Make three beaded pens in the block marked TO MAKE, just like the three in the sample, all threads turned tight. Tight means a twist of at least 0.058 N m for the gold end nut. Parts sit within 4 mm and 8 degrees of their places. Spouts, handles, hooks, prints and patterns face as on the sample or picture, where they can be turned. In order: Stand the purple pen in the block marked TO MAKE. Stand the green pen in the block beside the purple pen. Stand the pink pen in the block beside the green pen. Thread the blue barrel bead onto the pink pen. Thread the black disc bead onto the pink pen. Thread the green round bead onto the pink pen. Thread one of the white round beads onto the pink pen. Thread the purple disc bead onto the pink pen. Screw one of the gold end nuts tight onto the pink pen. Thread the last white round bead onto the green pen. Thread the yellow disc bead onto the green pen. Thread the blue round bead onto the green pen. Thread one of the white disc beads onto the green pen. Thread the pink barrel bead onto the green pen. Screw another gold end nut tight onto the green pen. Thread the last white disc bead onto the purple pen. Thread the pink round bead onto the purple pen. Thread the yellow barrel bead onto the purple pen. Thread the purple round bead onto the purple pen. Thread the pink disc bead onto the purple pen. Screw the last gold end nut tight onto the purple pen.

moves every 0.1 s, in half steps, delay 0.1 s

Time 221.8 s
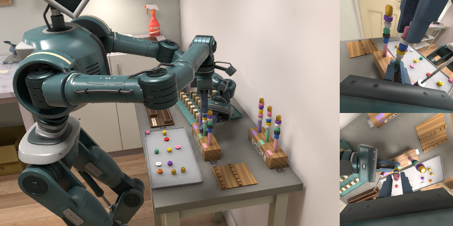C527 R521629507499600500493500400023e490577440 L522647506455534417413501548011e490605594

R488498501
R475498498500498500500
R456510482500492500500
R445522462500484500500
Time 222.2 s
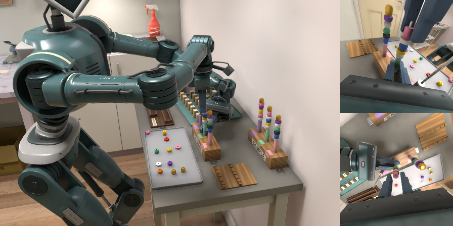C527 R519629507499600500494500400023e489577439 L522647506455534417413501548011e490605594

R444538442500478500500e475514434
R450550430500474500500e468520428
R455558425500470502500e462522423
R462560421500468502500e455526425
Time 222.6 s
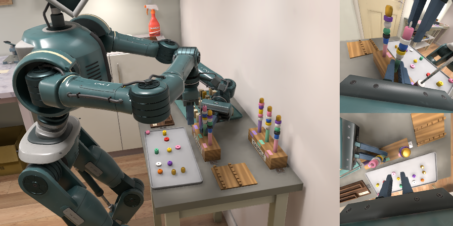C527 R507636496500600500508500400023e484580425 L522647506455534417413501548011e490604594

R472558420500468500500
R479558423500470500500
R489554431498474500500
R498546443498480500500
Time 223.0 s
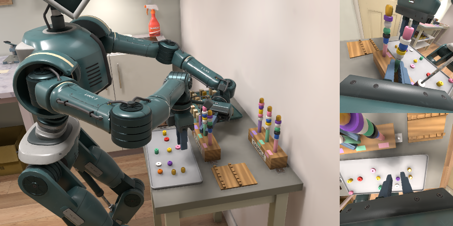C527 R500648479499600500531501405023e474586410 L522647506455534417412501548011e490605594

R503532462500486500500
R504520476500492500500
R503510487500496500500
R502506493
